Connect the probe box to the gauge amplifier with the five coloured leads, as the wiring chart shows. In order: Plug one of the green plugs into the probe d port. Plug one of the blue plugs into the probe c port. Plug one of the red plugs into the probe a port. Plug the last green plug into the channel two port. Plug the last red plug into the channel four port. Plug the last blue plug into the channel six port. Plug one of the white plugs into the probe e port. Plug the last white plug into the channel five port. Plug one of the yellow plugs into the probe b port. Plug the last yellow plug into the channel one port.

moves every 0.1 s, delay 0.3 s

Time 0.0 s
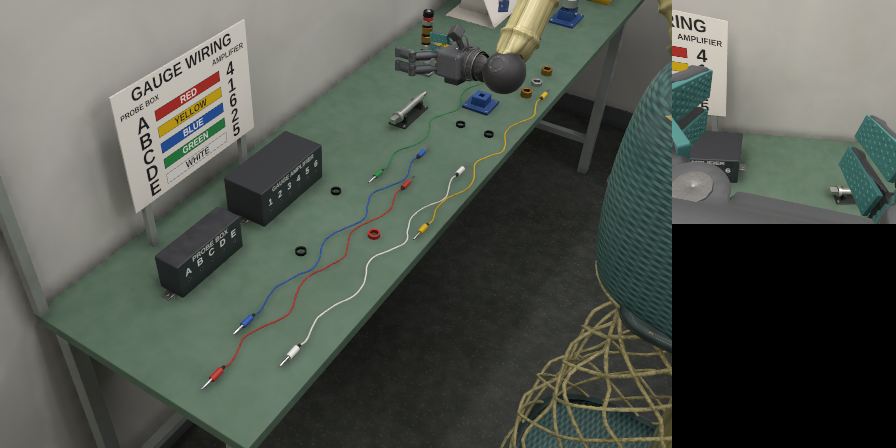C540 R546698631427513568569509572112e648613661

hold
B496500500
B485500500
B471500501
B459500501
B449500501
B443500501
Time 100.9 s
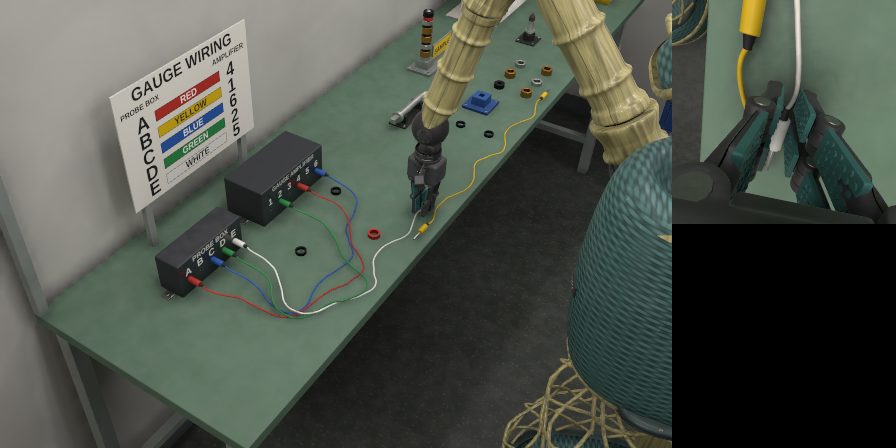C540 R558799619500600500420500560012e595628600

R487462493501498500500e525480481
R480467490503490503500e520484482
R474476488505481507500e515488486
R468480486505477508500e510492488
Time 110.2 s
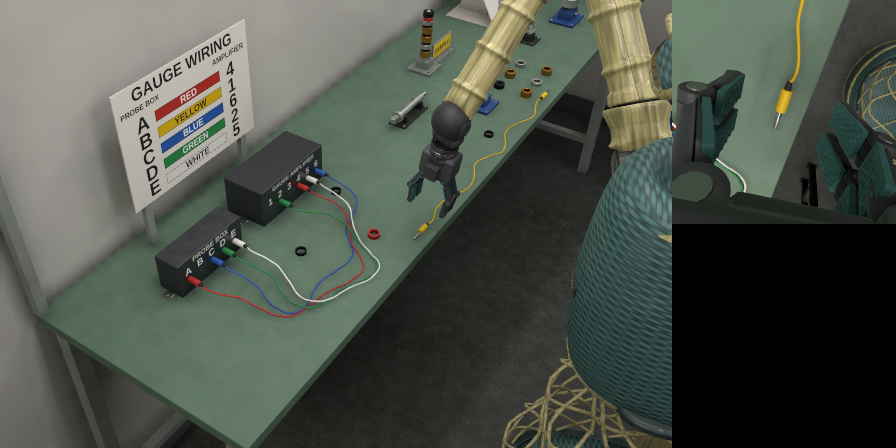C540 R559783602490599504582511443061e630636642

R500519500e480511502
R501515499e484507498
R500510499
hold
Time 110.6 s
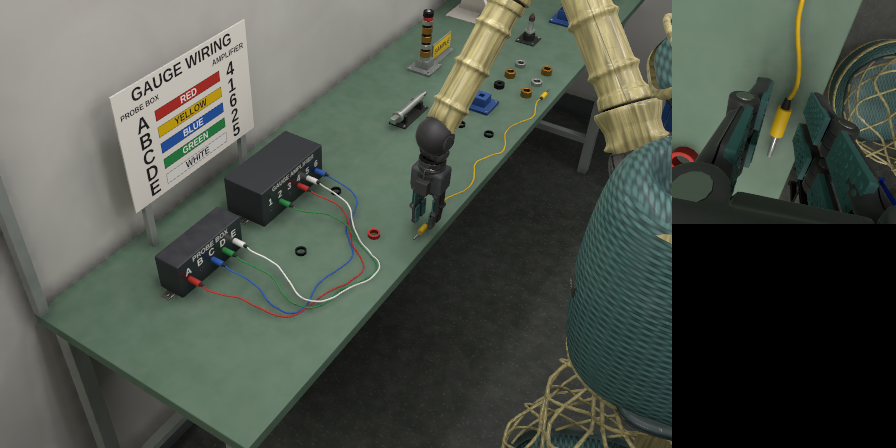C540 R558796604500600500582500443030e618644646

hold
hold
hold
hold
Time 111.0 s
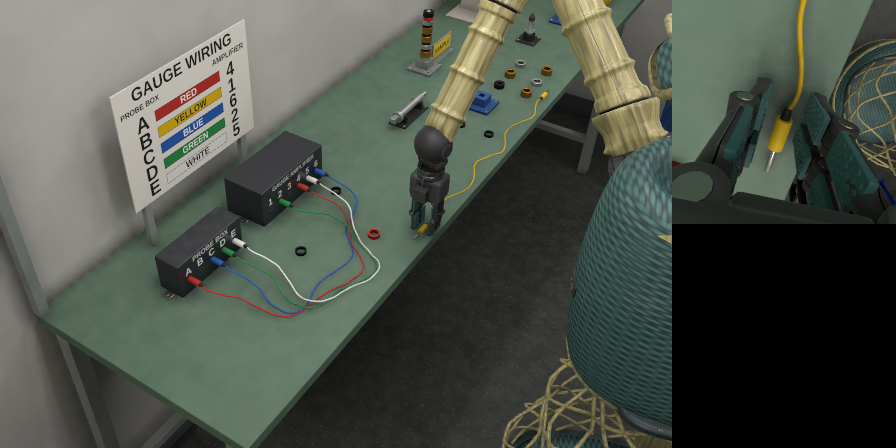C540 R558800604500600500582500443030e616645645

R500500500500500500470
hold
hold
hold
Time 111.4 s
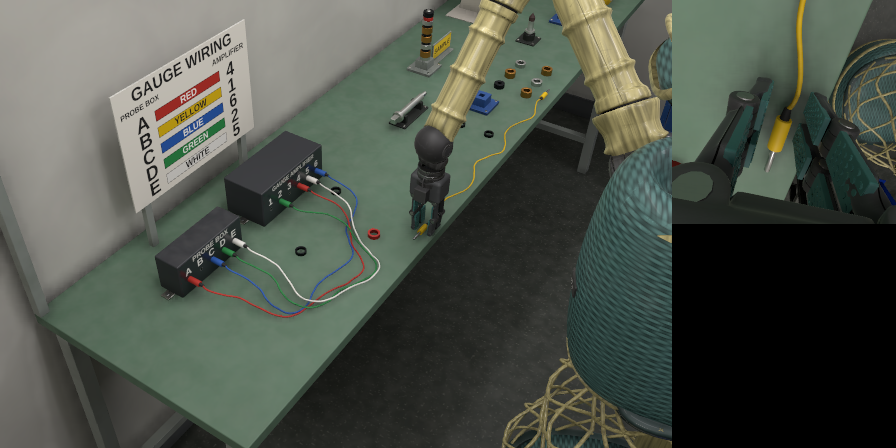C540 R558800603500600500582500443030e616645645

hold
hold
hold
hold
R500493499
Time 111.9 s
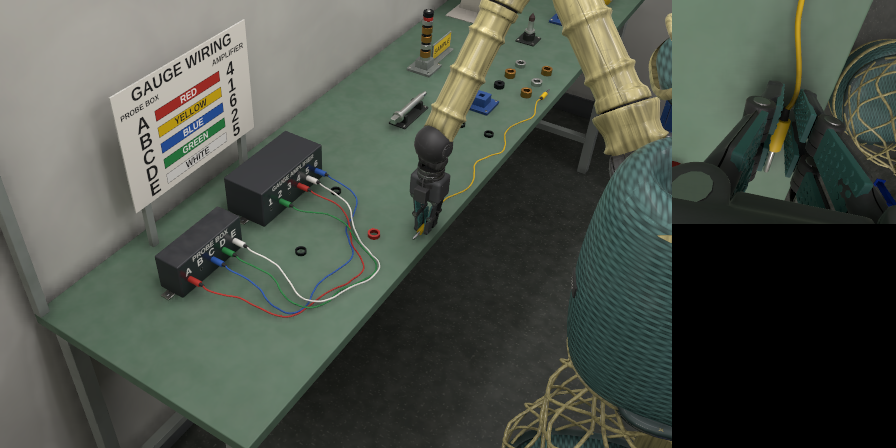C540 R558800603500600500582500443012e615645645

R500482499
R498470495
R492463488e521489499
R482465477500501502500e509488491
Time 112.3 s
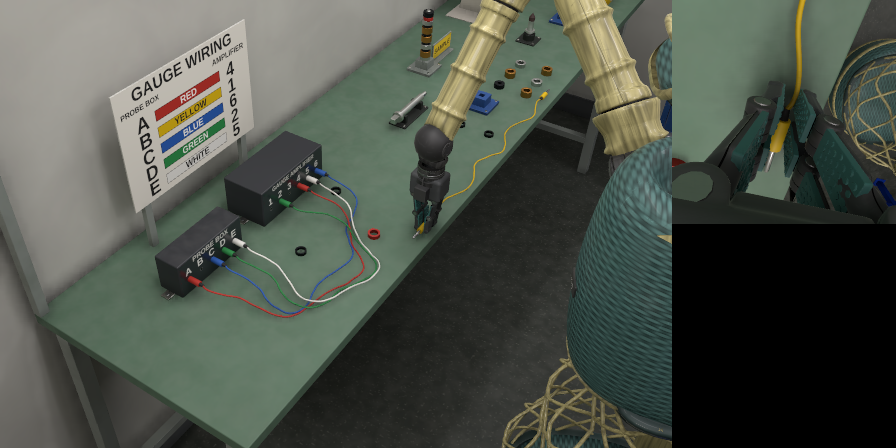C540 R558797603500600500582500443012e619644646

R471473464499503507500e493484478
R464479455498505510500e481481467
R461482451498505511500e476481461
R461484451498504511500e475482457
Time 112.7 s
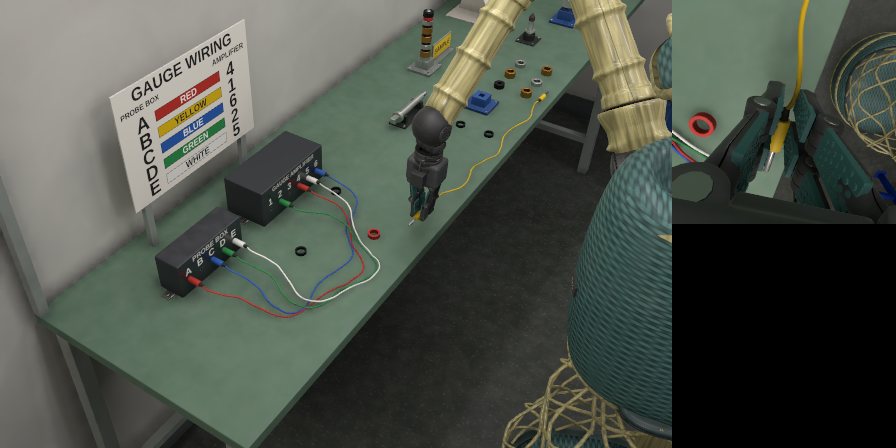C540 R550782594495600500581504442012e622638640

R461484452498504511500e476482453
R461484452497504511500e477482449
R461486451497504511500e478483444
R460488450498504510500
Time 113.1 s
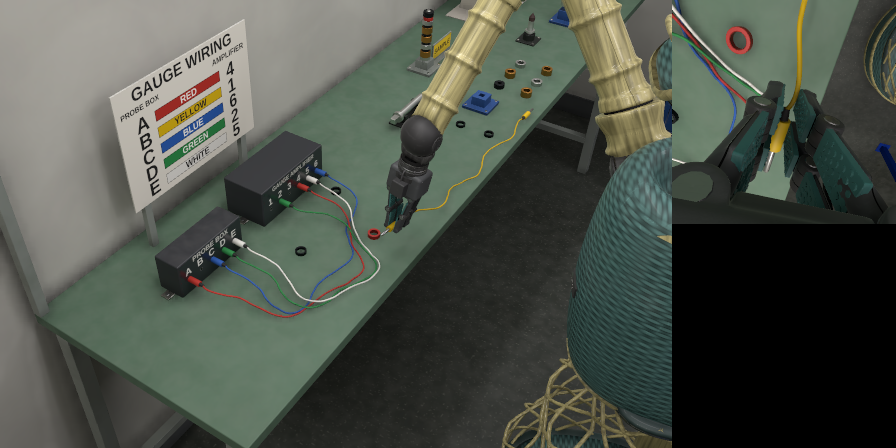C540 R534775574480598499575515436012e611629621

R459490450497504509500
R459493450496506507500
R460496451494508503500
R459498451493509501500e469514477
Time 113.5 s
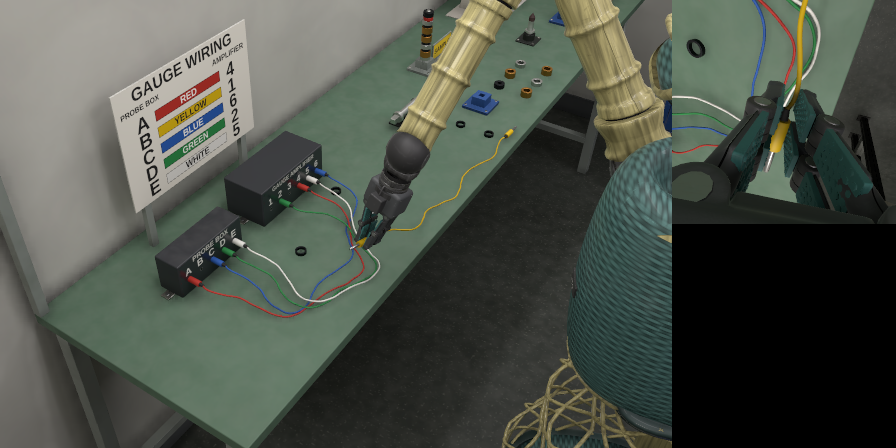C540 R516769553466594498569523431012e601623596

R458501453492509501500e467517478
R458503452492510501500e468518475
R458502450493510501500
R458503450493510500500
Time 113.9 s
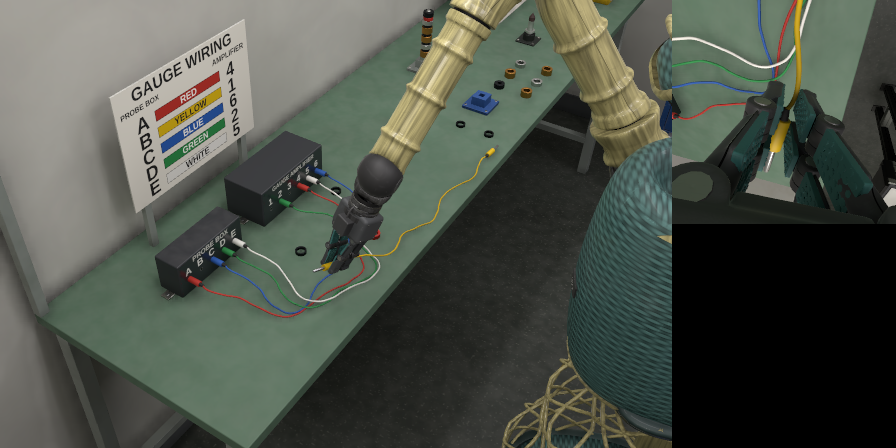C540 R498768532464593494558518421012e588628583

R457503452492510500500
R455505459491512501500
R453506469491515500500e472526480
R457507486491519499500e475525488
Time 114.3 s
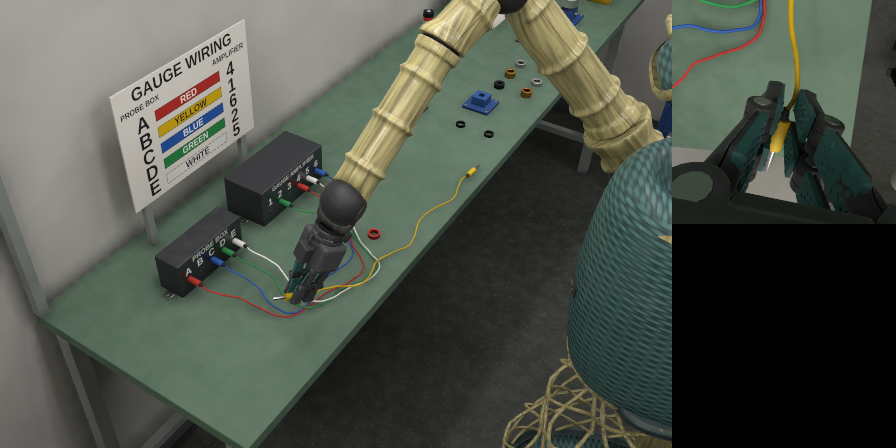C540 R480770511463593490546509411012e574637571

R465507506493522496500
R474507523495524495500
R480507534496525494500
R483507540496525493500
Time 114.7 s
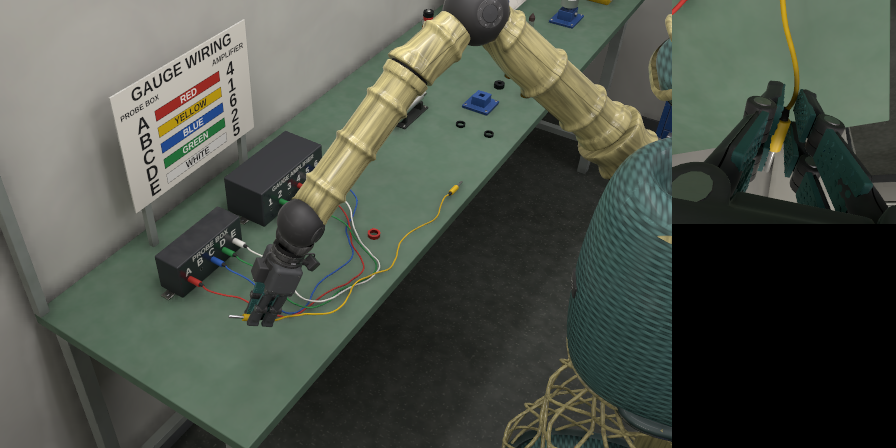C540 R462772505464593489520497402012e563648565

R484507546496525493500
R484508549496525493500e492512518
R485507548496524493500
R486509543497522493500
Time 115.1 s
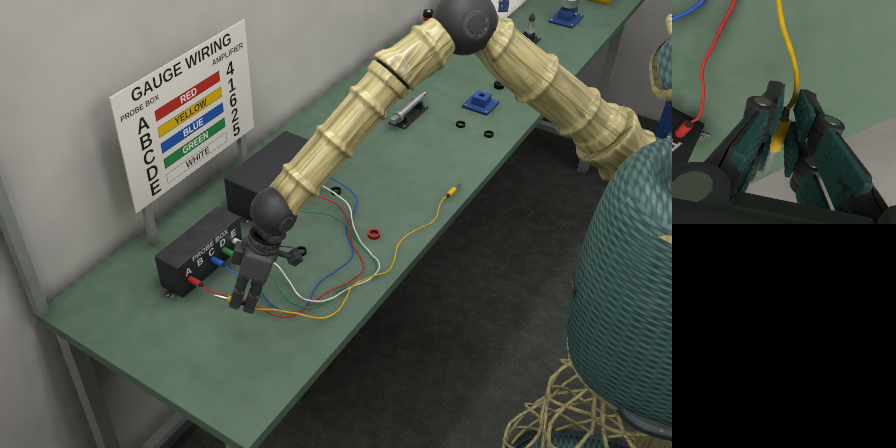C540 R454776522471595496482490402012e560652569

R487511534497519492500
R488517526499514491500
R486523522501507489500
R485526517501502488500
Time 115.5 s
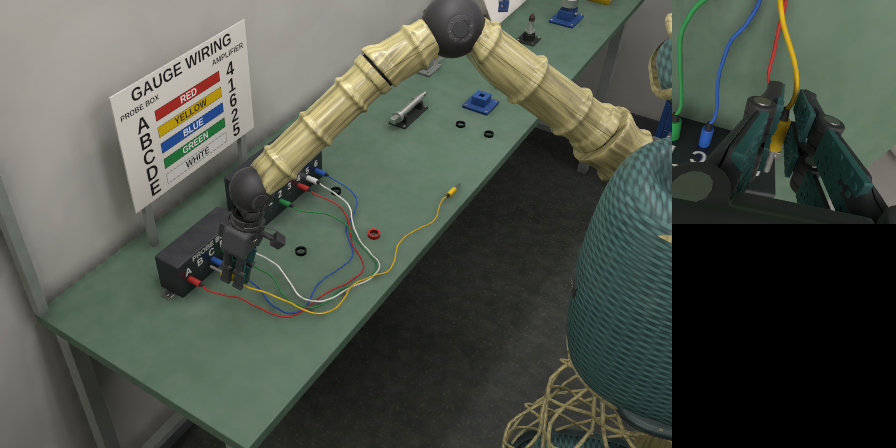C540 R449780540481598498450488414012e555659576

R487524511501500489500
R492517506501499493500
hold
hold
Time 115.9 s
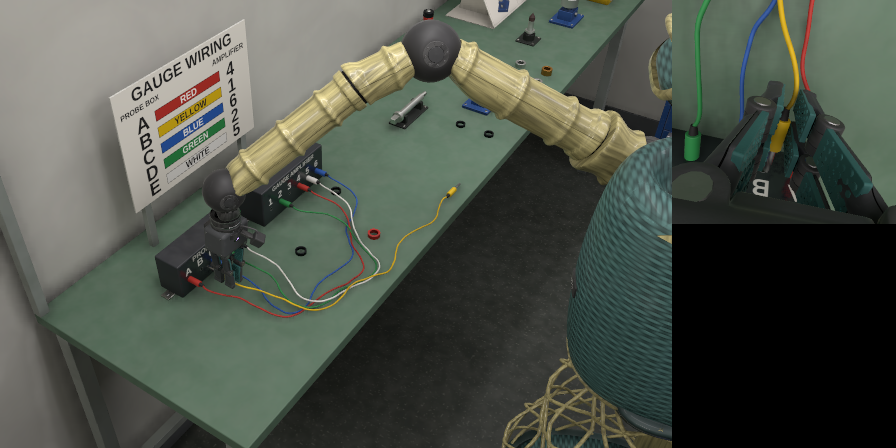C540 R443790548498600499443498418012e546675577

hold
hold
hold
R499500500
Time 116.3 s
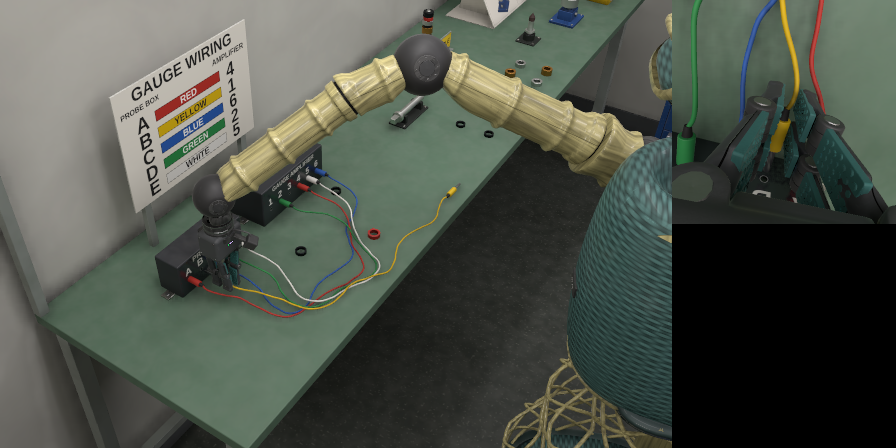C540 R442792549500600500444500417012e545678577

R498499500
R496499501
R496500502
R496500503
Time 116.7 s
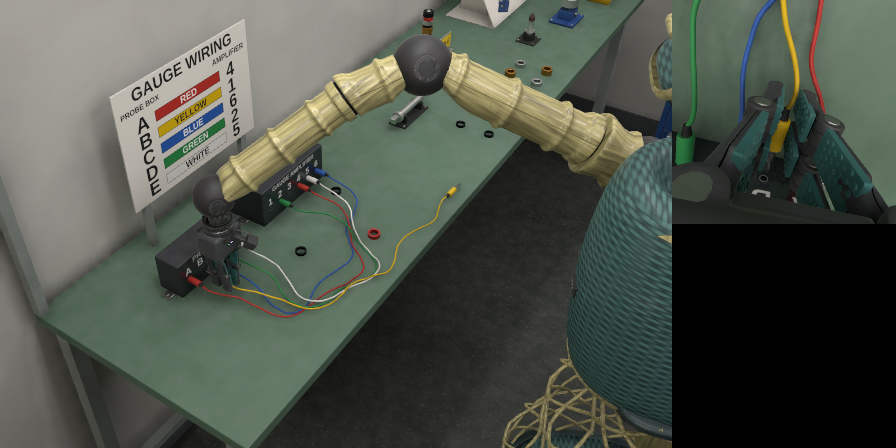C540 R442792549500600500444500417012e544678577

R496499503
R495499503
R495500503e498506503
R495501503e498506503
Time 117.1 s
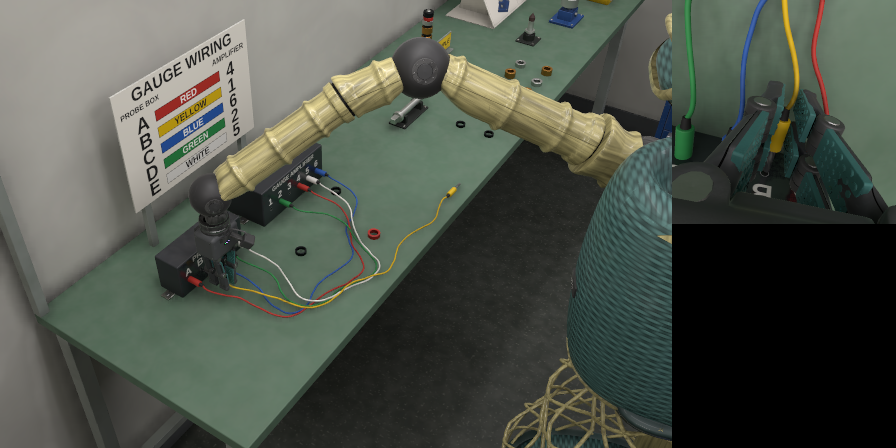C540 R440792550500600500444500417012e544680577

R495500503e498505502
R495500502
R495500503
R494500503
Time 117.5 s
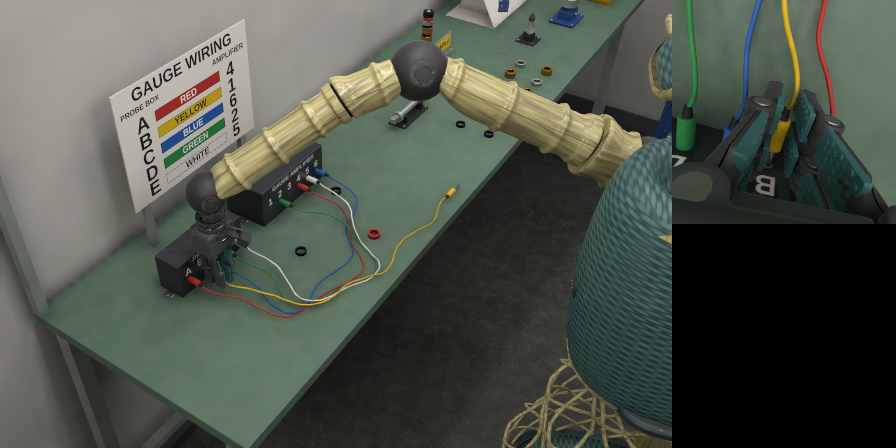C540 R438792552500600500444500417012e543682578

R494500503
R495500503
R494500504
R492500504
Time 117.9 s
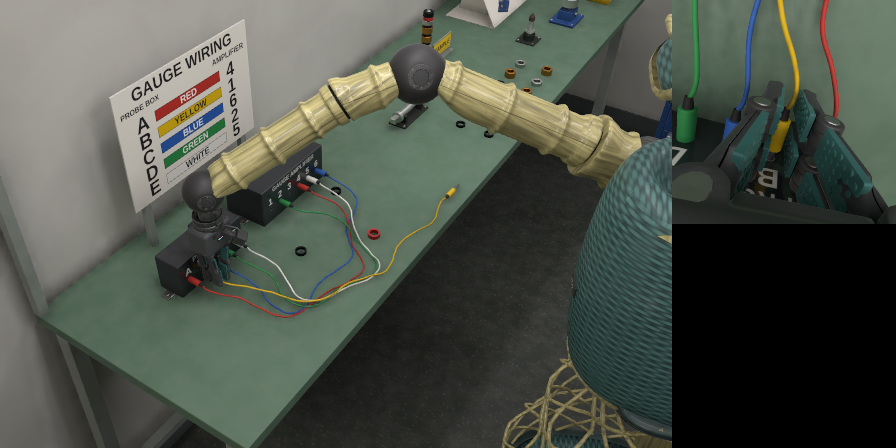C540 R436792553500600500444500417012e542684578

R491501505
R492501505
R493500504
R494500503
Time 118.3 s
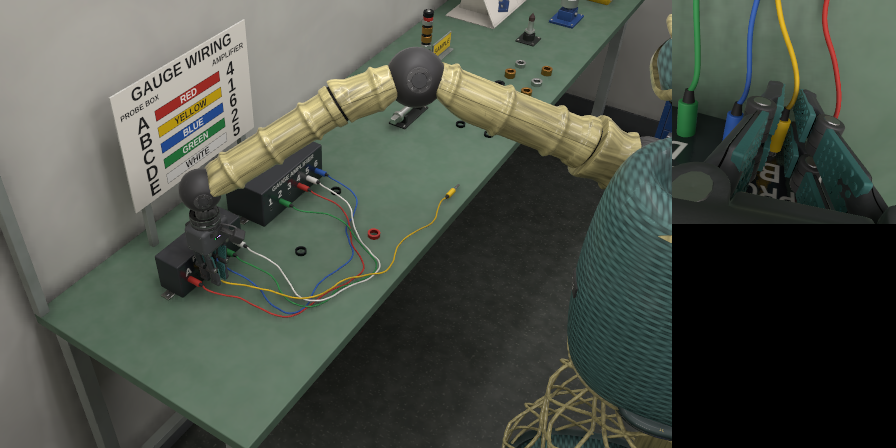C540 R434792554501600500443500418012e541686578

R494500503
hold
hold
R498501500
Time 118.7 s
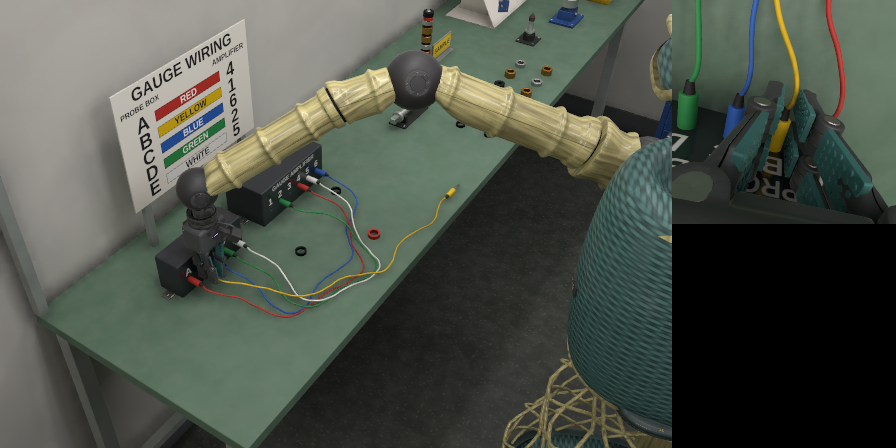C540 R434792554501600500443500418012e541687578

R501501499
R502501498
hold
hold
R501500499500500499513
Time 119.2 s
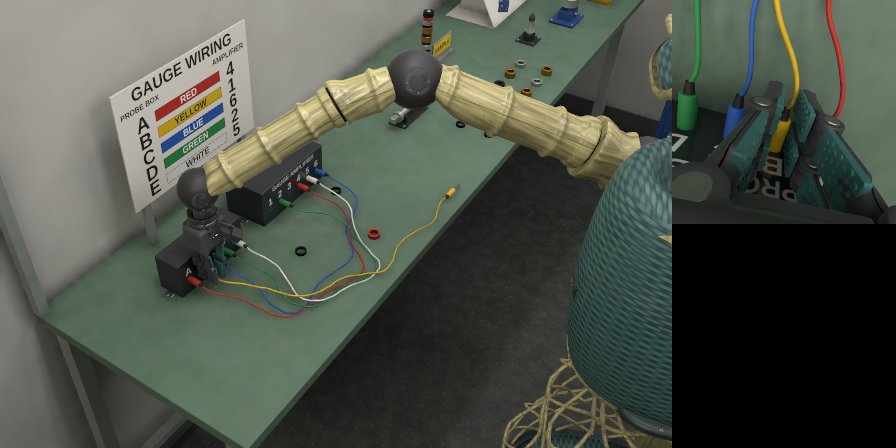C540 R434792554500600500444500417012e541685578

hold
R500500499500500500500
R500497500
R503488499
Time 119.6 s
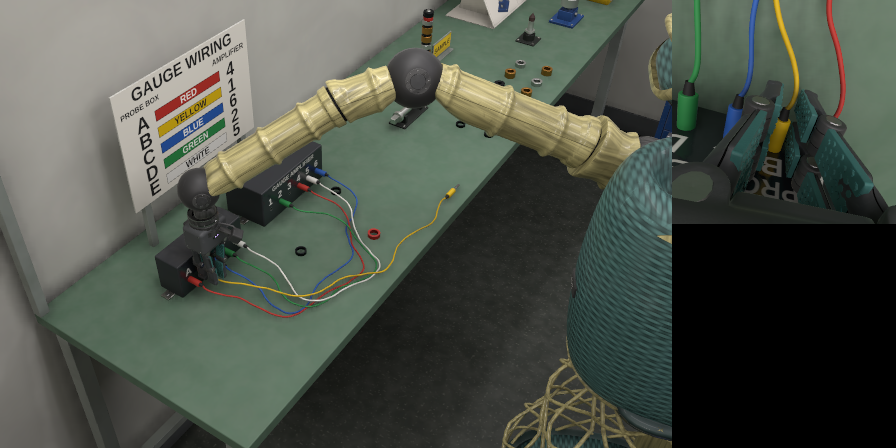C540 R434792554500600500444500417026e541686577

R508477498
R516470501500502501500
R525468508500504503500e523458516
R538475519499509506500
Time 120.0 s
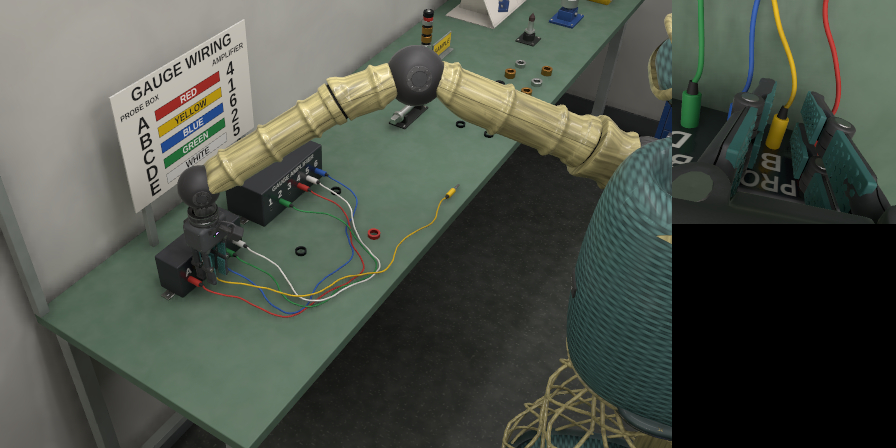C540 R435787553500600500444500417025e543681578

R547483528498513508500
R552488532498514509500
R553489532499514508500
R553490532499514508500
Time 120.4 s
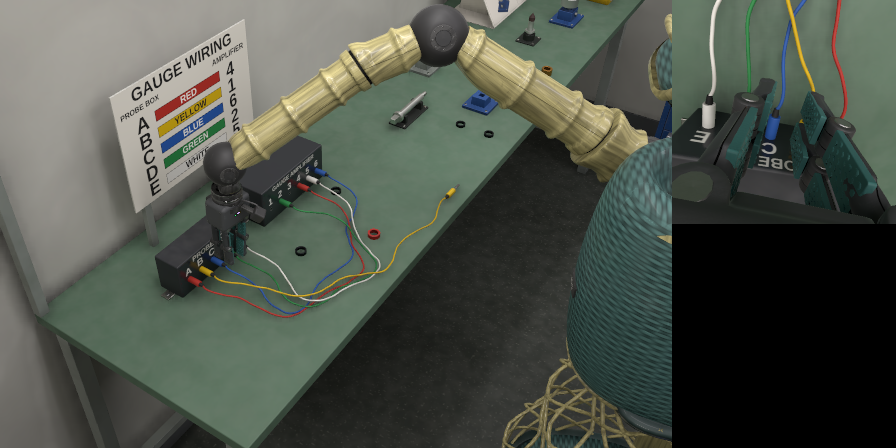C540 R450777561491600500434494425025e557659586

R552492532499513508500e543459506
R553494532499513507500e542463503
R553495532499513506540e540466497
R554497532499515504540e536471493
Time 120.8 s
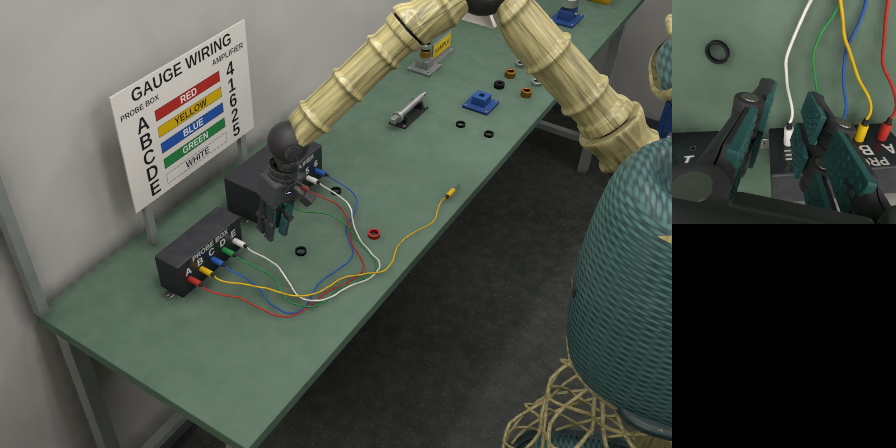C540 R473773574477597501422482440025e577639590

R554499531499518501540e532476491
R554502531498520498523e527481492
R554504531497521497500
R554506531497521497500
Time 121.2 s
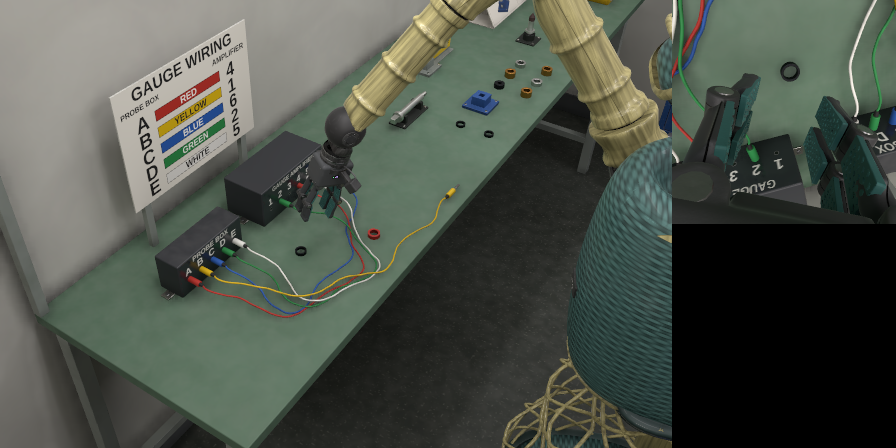C540 R497771587471595505412475460070e593625588

R554507530497520496500
R554507530497519496500
R554508530497519496500
R555508530498520496500
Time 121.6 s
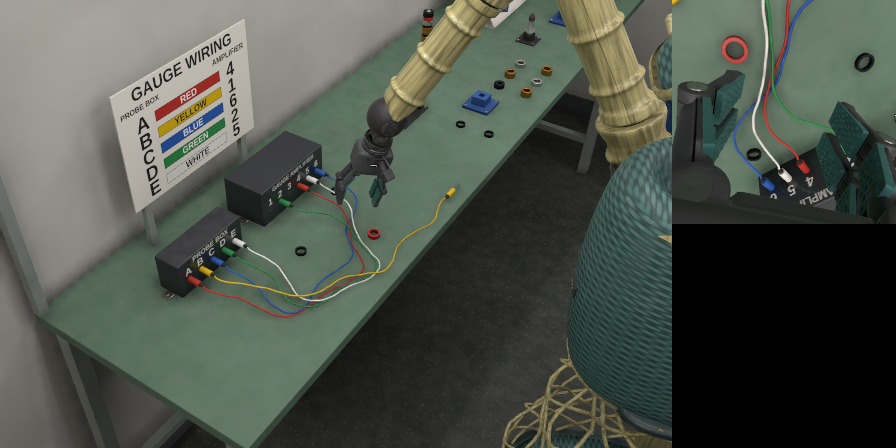C540 R521774600476597508403477490074e603619587

R554508530498520497500e517494507
R553507530497519497500e518495512
R555508531497519496500e517496513
R554508530497519496500
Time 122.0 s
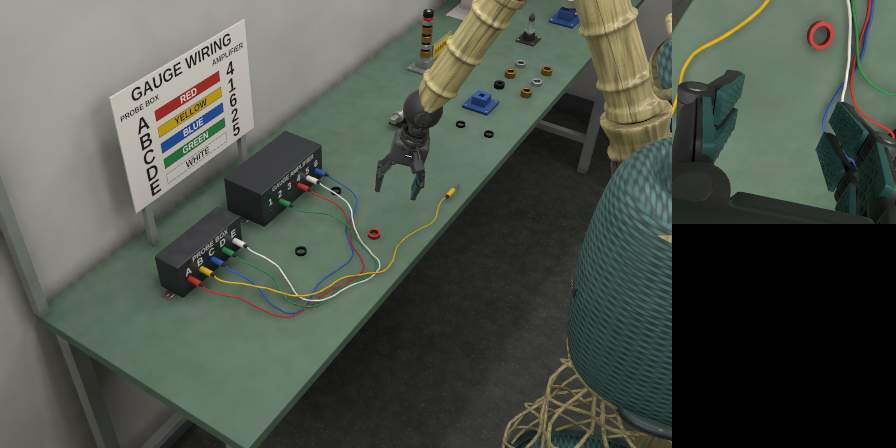C540 R545777613482598509404480519074e612616590

R552507529498519496500
R545506525498516497500
R534504519499512497500
R518502511500507498500
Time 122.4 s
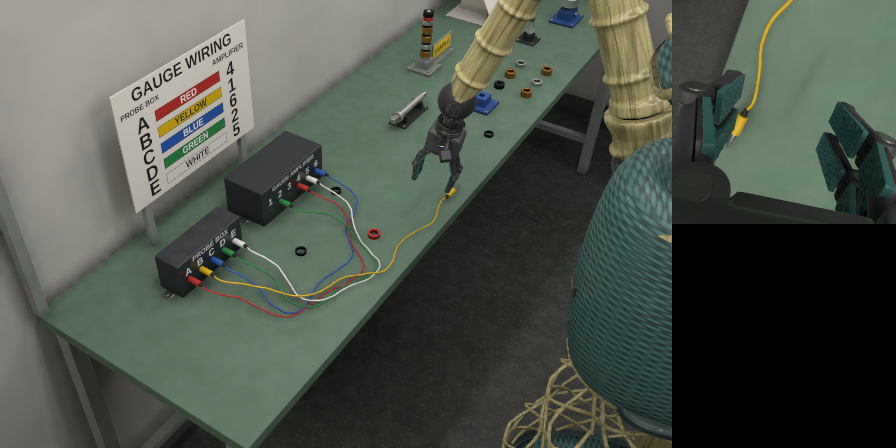C540 R569781626488599508413486547074e621614597

R505501504
hold
hold
hold
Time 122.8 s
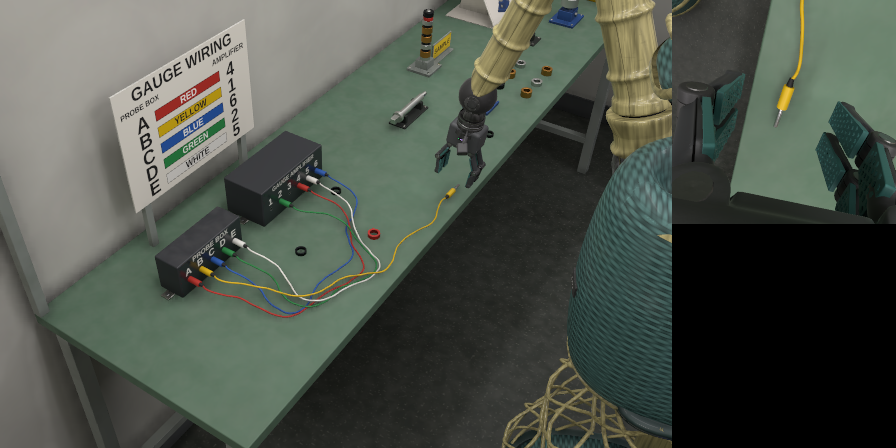C540 R579782631491599508419488557074e624614599

hold
R494516500497501496460
R489532501494502493460
R488535503494501494460
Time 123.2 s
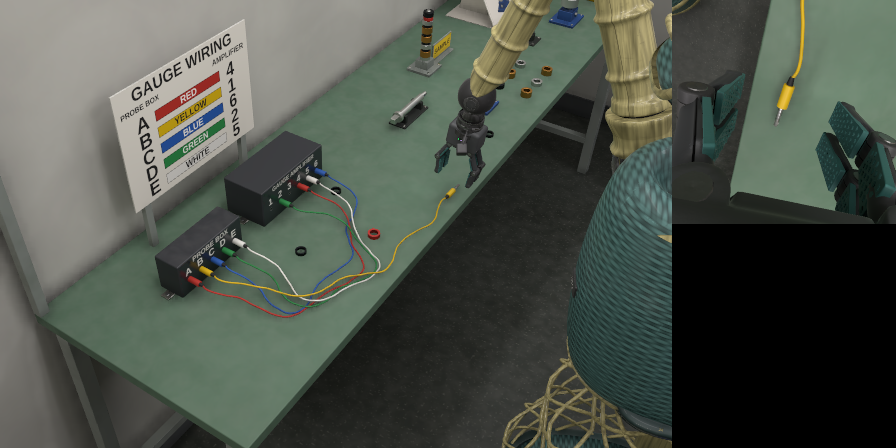C540 R578782631491599508419488557074e623614599

R492527502496501496471e478521526
R499519499e484516518
R500515498e486512510
R499510499e491507504
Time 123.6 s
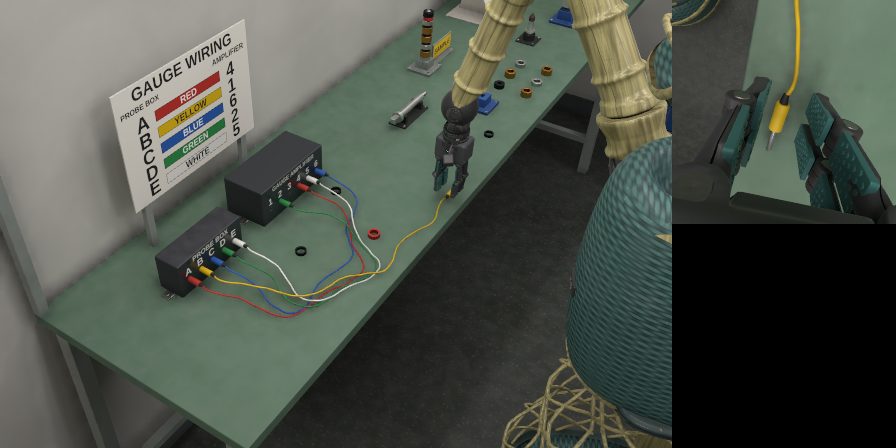C540 R574795632500600500419500559029e610624610

Re497502501
hold
hold
hold
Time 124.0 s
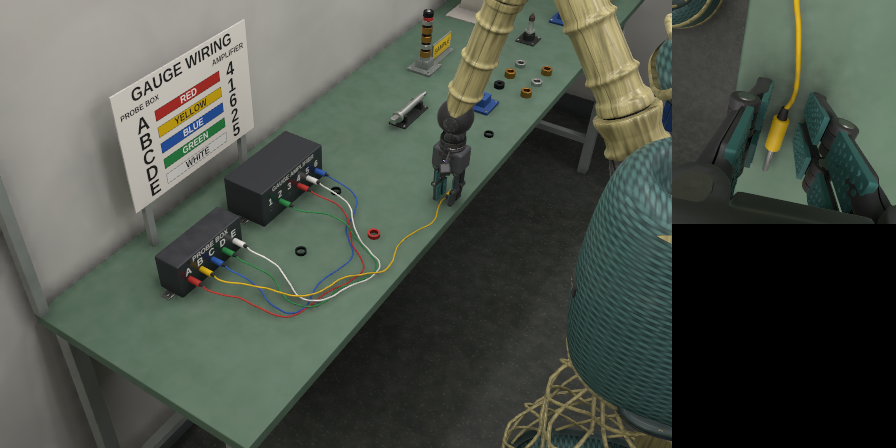C540 R574800632500600500419500559029e606627613

hold
R500500500500500500471
hold
hold
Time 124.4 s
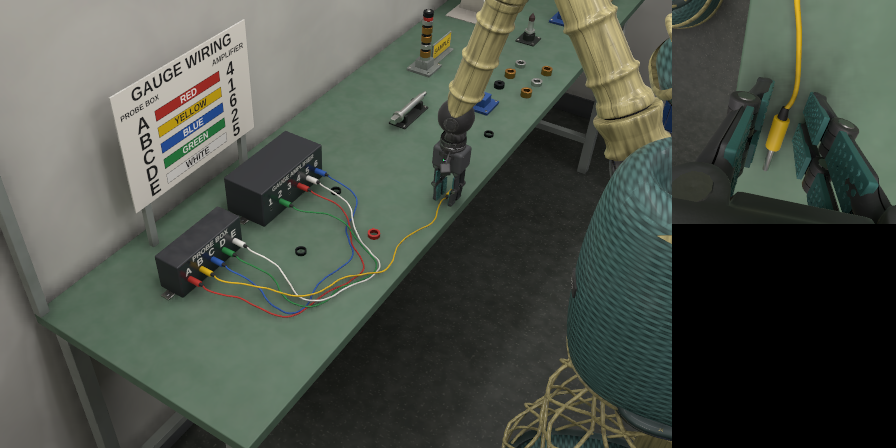C540 R574800632500600500419500559029e606627613

hold
R500493499
R500481499
R497470496
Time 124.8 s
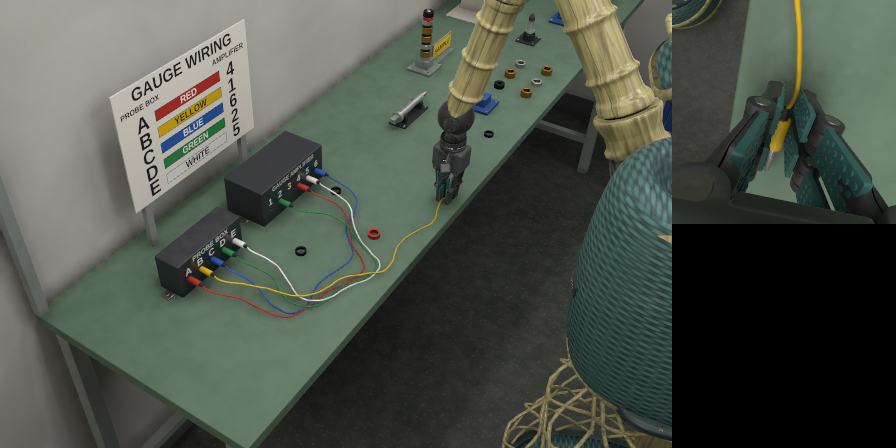C540 R574800632500600500419500559012e606627613

R491463491
R483464485501494501500
R474471479503485504500
R467477472504479506500
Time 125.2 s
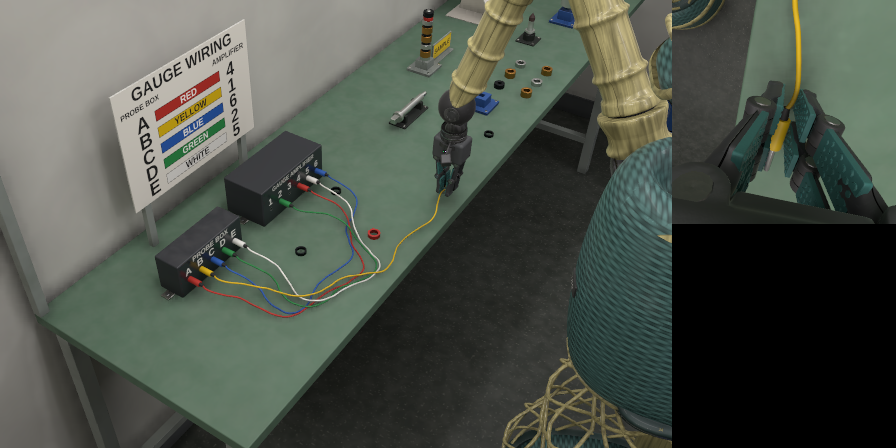C540 R572788630500600501419499559012e615620606

R460479466504478507500
R455479463504478508500
R453480463505477508500
R451483466505476508500
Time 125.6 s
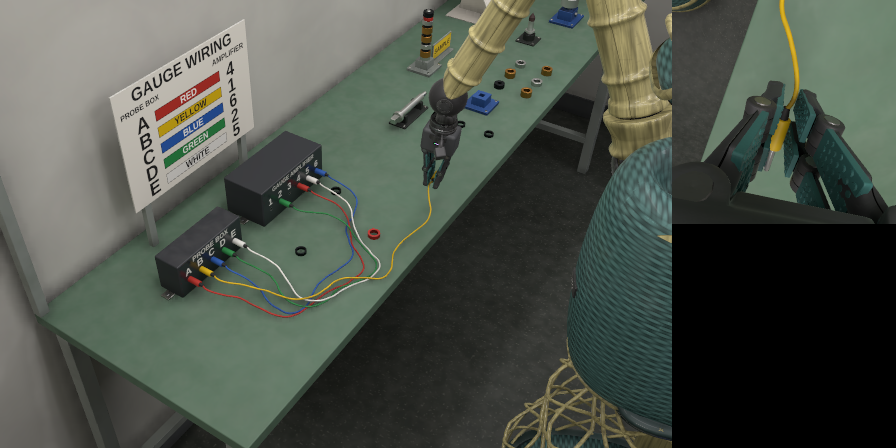C540 R558777618492600505407490535012e618615594

R449488470504476509500e492502498
R449493476504475506500e487507508
R451497481503475501500
R453502485503475498500
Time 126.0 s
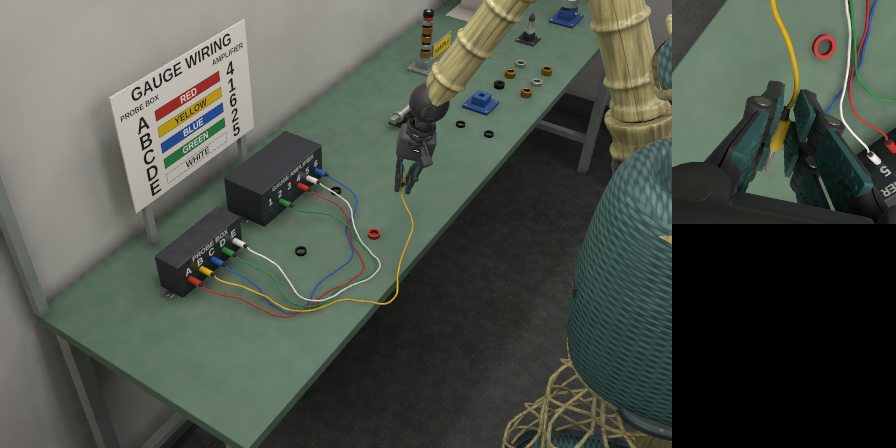C540 R537770604478597508402478500012e616614587

R453506489503475497500
R452509493503475496500
R452512496503475496500e465530532
R452514498503475496500e465533531
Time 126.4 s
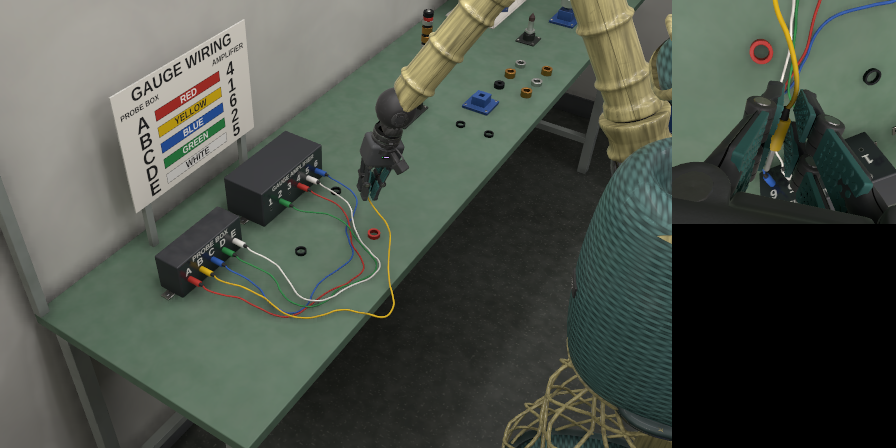C540 R517770597478597505409481463012e605620595

R453515499504475496500e464535526
R458516500503477496500e467535522
R465516501502480496500e471533518
R472520504501486495500e472533514
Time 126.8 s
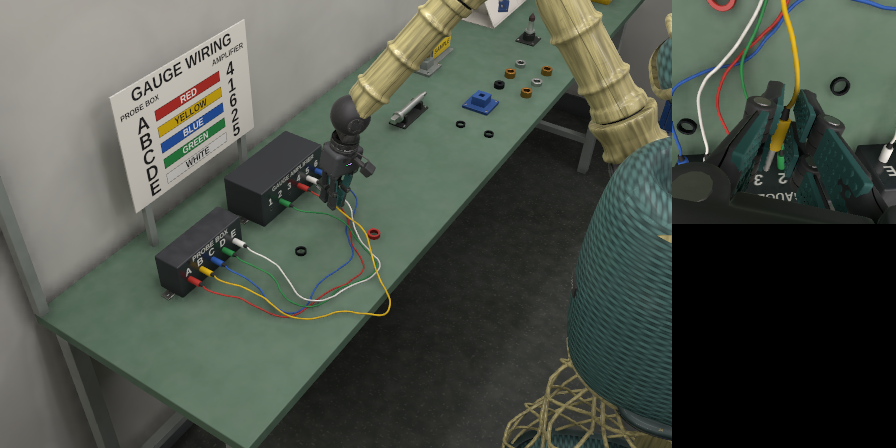C540 R496776596484599503429490431012e590634608

R476525506500494493500e470534510
R480527507499499492500
R485524507499500493500
R492516505499500496500
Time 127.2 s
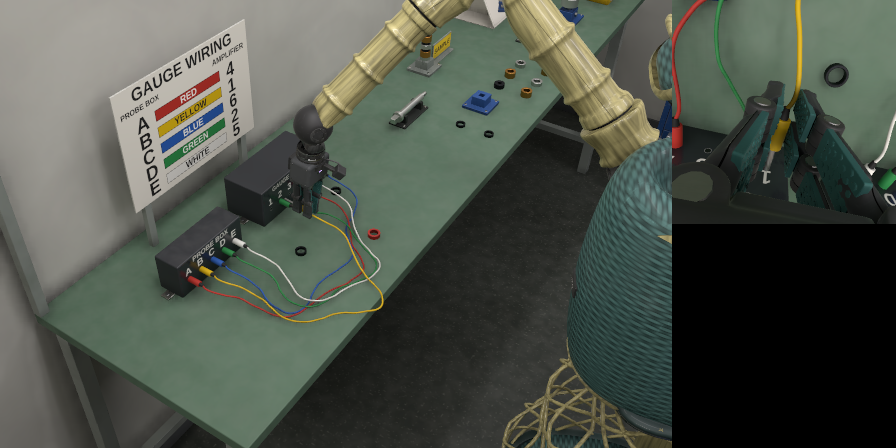C540 R483784598493600501444497417012e577649614

R497506502
hold
hold
hold
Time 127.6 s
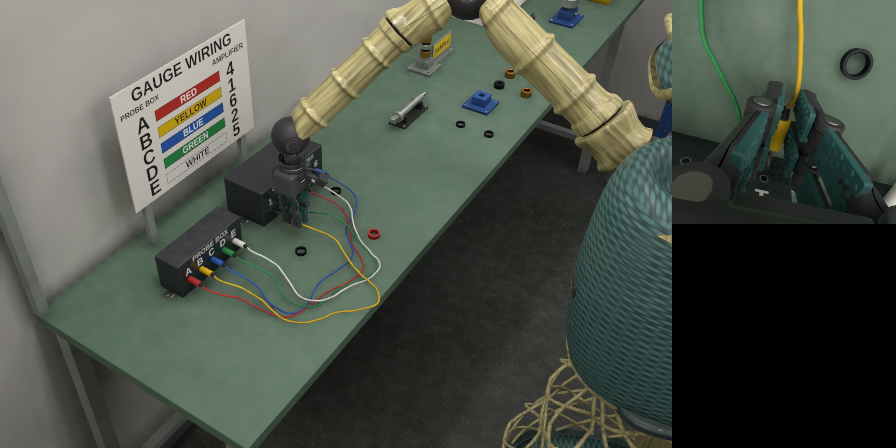C540 R478792601500600500444500417012e570658616

R500499500
R498498501
R497497501
R496498502
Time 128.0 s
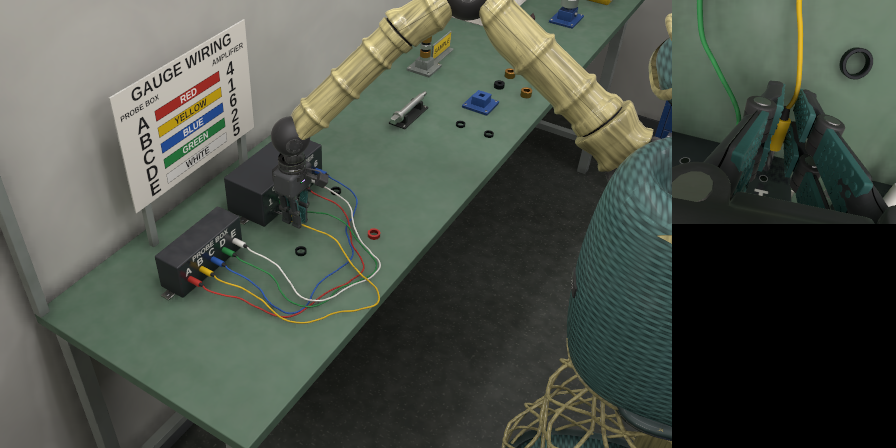C540 R478792601500600500444500417012e570658616

R495499502
R495500503
R496500503
R496500502
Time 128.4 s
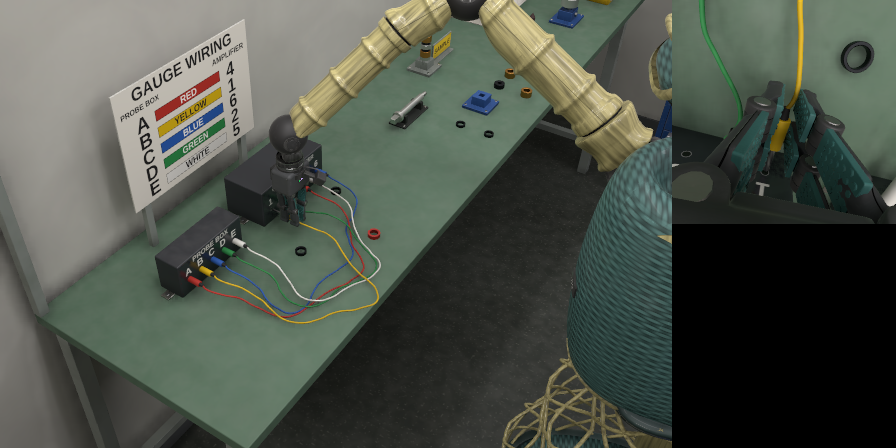C540 R476791602500600500444500417012e570659616

R495500503
R495499503
R495499502
R495499502
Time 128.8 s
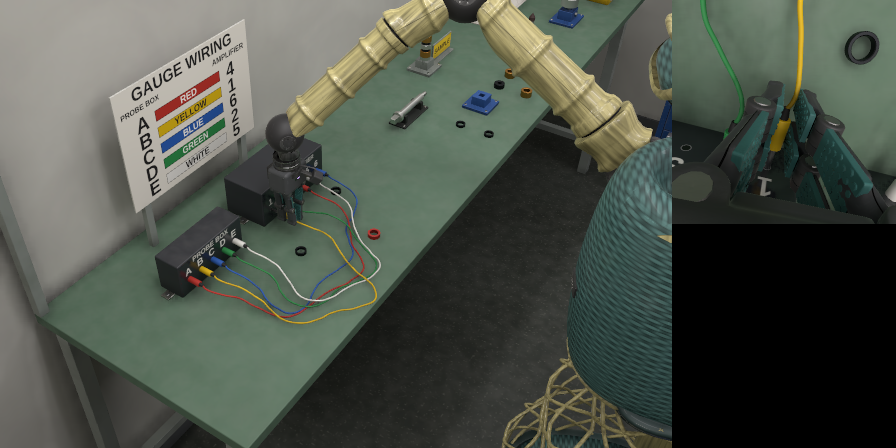C540 R475791603500600500444500417012e569660616

R495499503
R494499504
R494499504
R494499503
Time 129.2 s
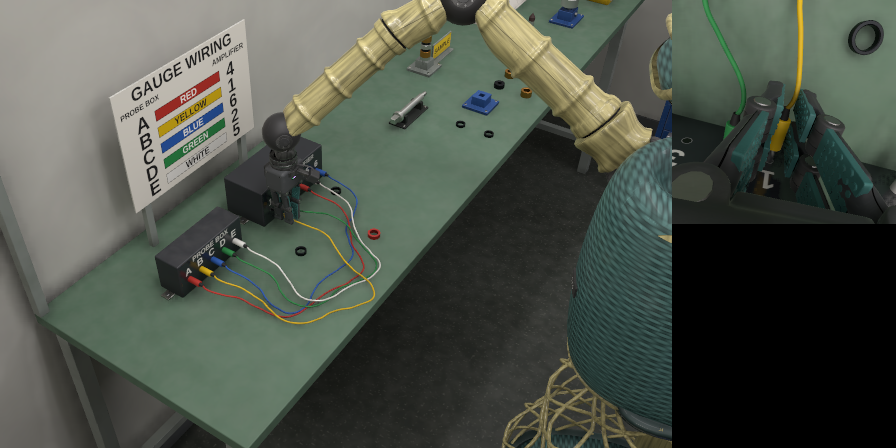C540 R473791604501600500444500417012e568661616

R492499505
R490499506
R489499506
R490499506
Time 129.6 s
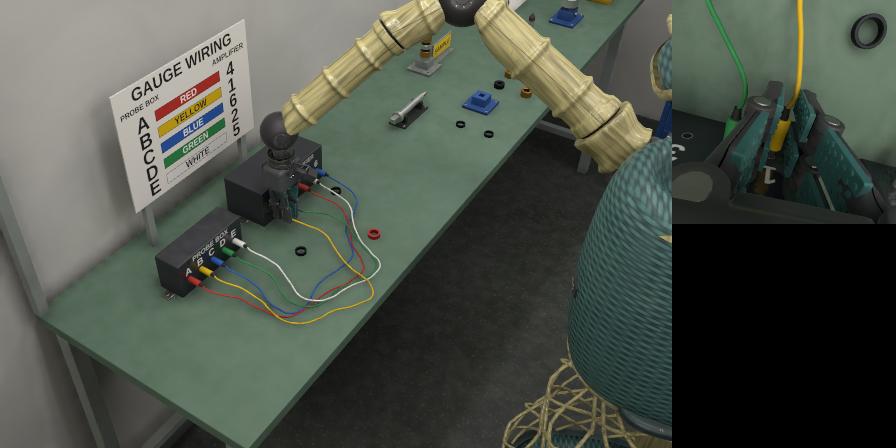C540 R472791605501600499444500417012e567662617

R493499504
hold
hold
R499499500
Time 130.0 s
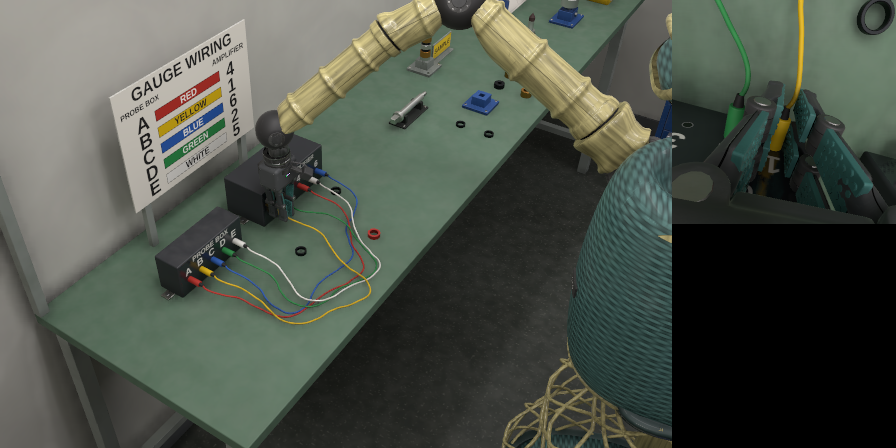C540 R470791606501600500444500417012e566664617

R501499499
Re502499502
R502498498
hold
hold
